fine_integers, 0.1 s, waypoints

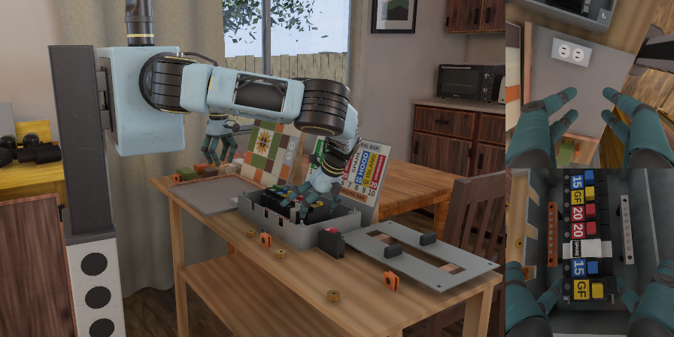R 472 -89 68, -11 44 -89, 99 9 -7, 112, tips 19 -92 115, 19 92 115, -19 44 133, -19 -45 132. L 325 254 146, 0 0 -100, -93 -37 0, 35, tips 19 25 131, 19 -26 131, -19 -25 131, -19 25 131. Base. Camera -147 -1078 497, 39 88 -26, 91 -41 -2
47158,-8865,6779,-18521,-20015,-3640,11170,1859,-9187,11519,1857,9246,11501,-1857,4371,13263,-1857,-4469,13218,32537,25362,14638,26013,-17615,11,3476,1866,2545,13094,1857,-2551,13100,-1857,-2522,13101,-1857,2529,13109,0,0,0

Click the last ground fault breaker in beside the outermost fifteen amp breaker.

47436,-8876,6559,-18564,-20177,-3869,11170,1854,-9193,11456,1857,9344,11416,-1857,2564,13166,-1857,-2557,13081,32523,25405,14632,25986,-17606,85,3491,1866,2567,13098,1857,-2559,13141,-1857,-2569,13158,-1857,2568,13147,-10,47,-4
